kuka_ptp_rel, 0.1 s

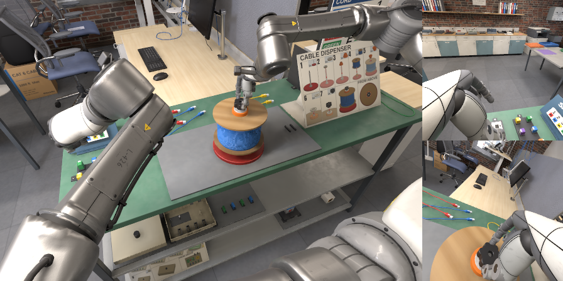R joints 112 28 -82 82 -104 80 -85, 626 119 1067, 4 14 -99, 98 -22 1, 22, tips 14 23 134, 19 74 136, 7 48 68, -11 47 60. L joints -22 110 35 123 64 -94 144, 529 584 1164, 57 8 -82, 13 -99 0, 34, tips 13 -16 134, 17 -86 136, 7 -47 80, -11 -44 71. Torso joints 639. Base. Camera 31 444 1526, 68 -24 -69, -36 -93 -3

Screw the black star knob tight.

R: PTP_REL {A1 0.01, A2 -0.08, A3 0.04, A4 -0.13, A5 0.13, A6 0.04, A7 -0.23}
R: GRIP(21.5)
L: PTP_REL {A1 0.00, A2 0.06, A3 0.00, A4 0.01, A5 0.03, A6 0.00, A7 0.05}
L: GRIP(34.9)
